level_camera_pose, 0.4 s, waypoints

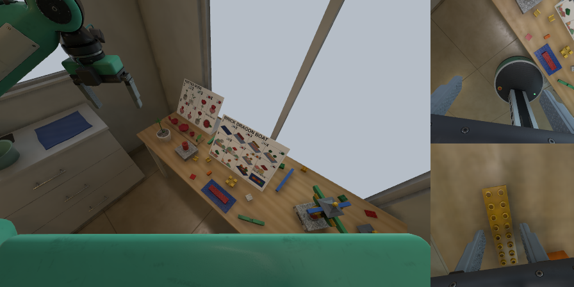R 462 800 -44, 1 100 0, 69 -1 73, 48. L -286 248 360, 0 100 0, 100 0 0, 110. Base. Camera 826, 0 77 64, 100 0 0
R616700239501600500569499573048 L428562340500600500600500500110 B500500500

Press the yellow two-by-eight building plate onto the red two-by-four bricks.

R616703239501600500569499573048
